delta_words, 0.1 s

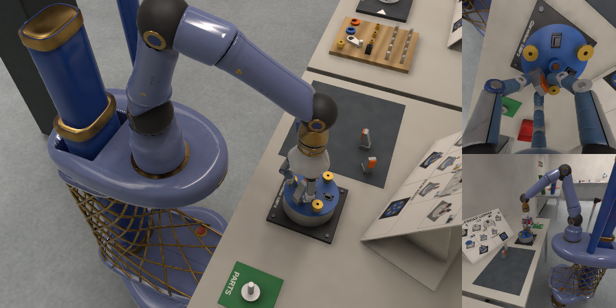R 157 844 566, 0 100 0, 91 0 -41, 28, tips 0 -21 147, 20 12 147, -20 11 146. Base. Camera 1817, -1 78 62, 100 2 0

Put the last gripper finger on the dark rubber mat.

R down 2 close 8t500505500i496498500m504498500 B500500500
